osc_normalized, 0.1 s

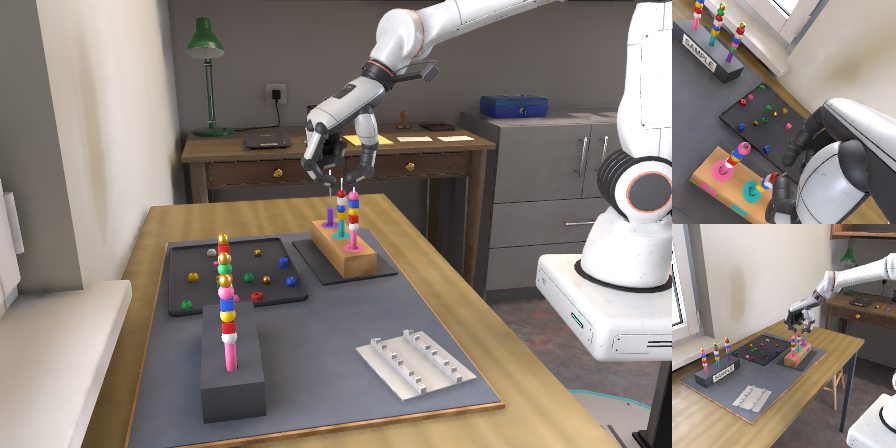R 596 -14 150, 1 0 -100, 93 37 1, 7, tips 25 46 155, 25 87 157, 9 62 98, -14 59 85, -31 58 78. Base. Camera 623 981 427, -2 -94 -33, -100 2 0

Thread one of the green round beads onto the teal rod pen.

[0.047, 0.032, 0.069, 0.001, 0.003, 0.037, 0.90, 0.000, 0.000, 0.000, 0.000, 0.000, 0.000, 0.000, -0.003, -0.010, -0.006, 0.003, 0.003, 0.000, 0.000, 0.000, 0.000, 0.000, 0.000]
